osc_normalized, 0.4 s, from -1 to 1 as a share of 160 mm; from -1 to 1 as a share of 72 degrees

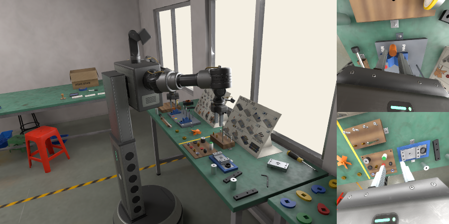R 364 -432 217, 0 0 -100, -17 -98 0, 41. L 503 327 83, 0 0 -100, 89 -46 0, 30. Base. Camera -527 -1410 810, 46 81 -36, 86 -51 -7

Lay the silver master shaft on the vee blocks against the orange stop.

[0.000, 0.000, 0.000, 0.000, 0.000, 0.000, 0.26, -0.172, -0.067, 0.347, 0.004, 0.000, 0.141, 0.53, 0.000, 0.000, 0.000]
